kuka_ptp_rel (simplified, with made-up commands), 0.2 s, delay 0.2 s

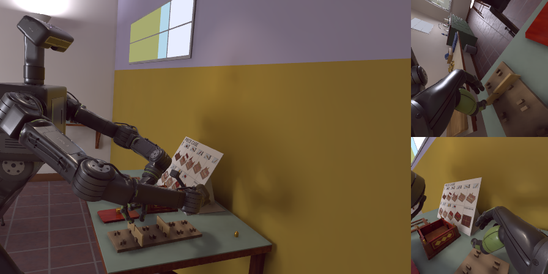R joints 59 33 -72 54 -30 52 133, 584 -97 124, -24 77 -59, 79 51 34, 30, tips 15 25 124, 24 70 126, 6 70 126, -10 40 66, -22 39 60. L joints 68 -3 -85 63 110 -68 -115, 399 -185 83, 15 -44 -88, 95 33 0, 21, tips 15 -29 124, 23 -65 126, 6 -65 125, -10 -41 66, -22 -39 60. Torso joints 455. Base. Camera 389 -1193 535, 21 97 -15, 98 -20 10

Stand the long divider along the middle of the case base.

R: GRIP(30.2)
L: PTP_REL {A1 -0.45, A2 -0.39, A3 -0.03, A4 -0.99, A5 -0.15, A6 -0.01, A7 -0.74}
L: GRIP(20.7)
